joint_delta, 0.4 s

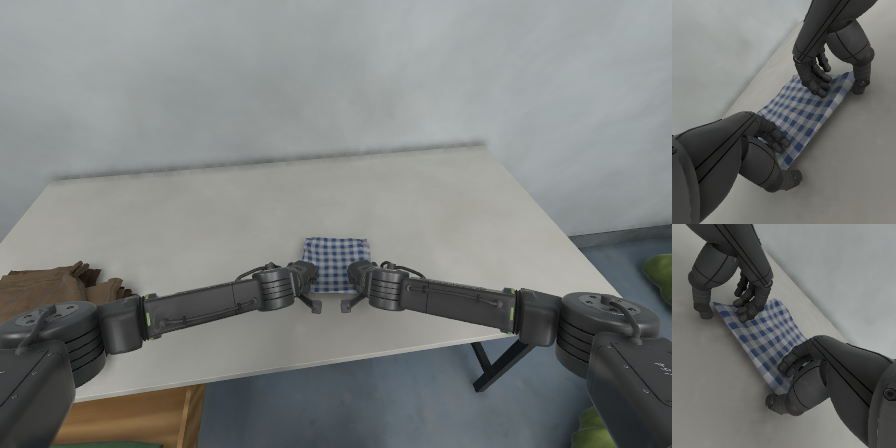R joints 54 30 -90 92 16 -52 70, 537 -49 816, 9 3 -100, 95 29 10, 33, tips 13 17 105, 18 62 105, 3 62 105, -10 62 102, -23 64 92. L joints 52 33 -87 94 16 -51 66, 535 67 816, 9 -3 -100, -95 29 -9, 33, tips 13 -17 104, 18 -62 106, 3 -63 105, -11 -61 102, -23 -63 92. Torso joints 782. Base. Head 0 46. Camera 135 0 1453, 70 0 -72, 0 -100 0

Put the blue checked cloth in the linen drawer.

R497496503491484506503492t500504499i500496500m500498500r500496500l500495500 L495497505492481511507485t501488498i500508499m500504500r500505500l500505500 B500500500
